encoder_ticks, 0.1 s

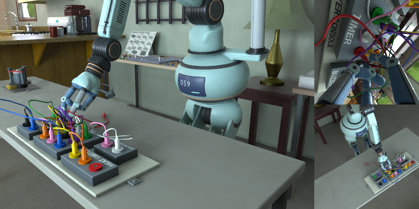R joints 6 46 108 -14 -20 11, 590 -53 787, 61 0 -79, 79 -5 61, 24, tips 0 28 102, 14 8 146, -13 8 147. Torso joints 271. Base. Camera 977 730 1068, -67 -68 -28, -71 70 -1
2120,2573,3278,1894,1818,2178,24,0,28,102,14,8,146,-13,8,147,271,0,0,2048

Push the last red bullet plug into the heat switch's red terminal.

2122,2539,3318,1898,1814,2171,23,0,28,102,14,8,146,-13,8,147,271,0,0,2048
